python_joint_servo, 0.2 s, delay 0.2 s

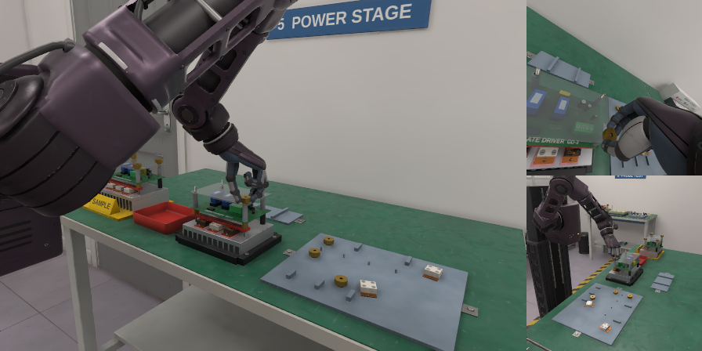R joints 135 19 -136 128 77 -66 132, 443 -89 124, 0 0 -100, 88 -48 0, 14, tips 13 26 104, 19 53 105, 4 52 104, -8 34 52, -17 33 47. Torso joints 565. Base. Camera -59 -476 324, 80 55 -24, 57 -82 2
arm.servo_j([2.355, 0.337, -2.376, 2.239, 1.342, -1.159, 2.299])
arm.gripper.move(0.014)
arm.move_thumb(0.013, 0.026, 0.104)
arm.move_index(0.019, 0.053, 0.105)
arm.move_middle(0.004, 0.052, 0.104)
arm.move_ring(-0.008, 0.034, 0.052)
arm.move_little(-0.017, 0.033, 0.047)
torso.move(0.565)
base.move(0.000, 0.000, 0.000)

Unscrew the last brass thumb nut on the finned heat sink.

arm.servo_j([2.190, 0.804, -2.220, 2.277, 1.148, -0.826, 1.194])
arm.gripper.move(0.000)
arm.move_thumb(0.014, 0.045, 0.097)
arm.move_index(0.018, 0.045, 0.102)
arm.move_middle(0.005, 0.046, 0.102)
arm.move_ring(-0.008, 0.034, 0.049)
arm.move_little(-0.017, 0.033, 0.045)
